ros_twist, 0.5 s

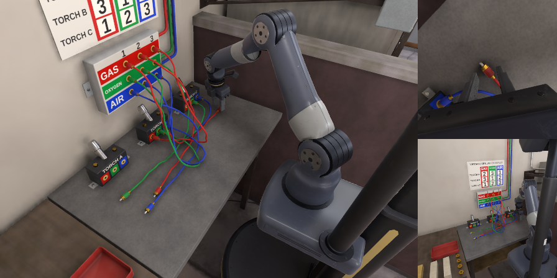R 528 -253 32, -6 -13 -99, -94 35 1, 38. Base. Camera 88 620 748, 35 -63 -69, -86 -51 3

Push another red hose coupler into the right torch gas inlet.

twist: {linear: {x: -0.002, y: -0.003, z: -0.033}, angular: {x: 0.00, y: 0.01, z: -0.03}}
gripper: {position: 0.000}
cmd_vel: {linear: {x: 0.000, y: 0.000}, angular: {z: 0.000}}
